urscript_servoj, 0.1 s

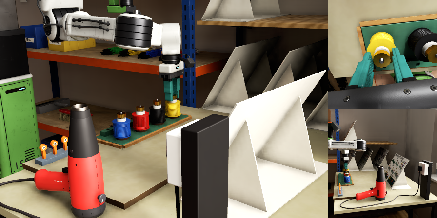R joints 15 90 -101 142 82 -83 -57, 582 262 107, 0 0 -100, 7 -100 0, 36. Torso joints 360. Base. Camera 1458 -906 484, -59 76 -28, 79 61 -3
servoj([0.2592, 1.5714, -1.7553, 2.4721, 1.4252, -1.4547, -0.9953])
rq_move(157)
set_torso([0.360])
set_base([0.000, 0.000, 0.0000])

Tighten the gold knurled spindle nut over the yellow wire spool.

servoj([0.2553, 1.5982, -1.7656, 2.4715, 1.4347, -1.4270, -1.5081])
set_base([0.000, 0.000, -0.0002])
